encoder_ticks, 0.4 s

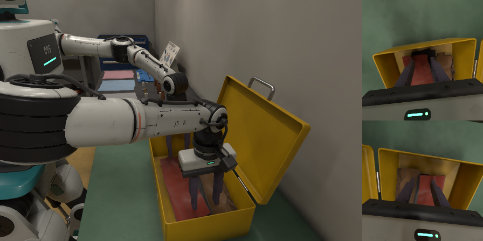R joints 93 45 -109 78 95 -72 -60, 552 -311 59, 5 0 -100, -100 -4 -5, 50. L joints 88 -10 -104 52 94 -77 -26, 524 -78 58, 5 0 -100, 100 3 5, 50. Torso joints 364. Base. Camera 398 -687 511, 19 87 -46, 98 -20 3
3111,2561,809,2935,3124,1230,1366,50,3054,1938,865,2645,3121,1174,1751,50,364,0,0,2048

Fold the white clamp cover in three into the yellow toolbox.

3147,2577,828,2960,3123,1196,1375,47,3091,1952,889,2675,3122,1147,1765,47,364,0,0,2048
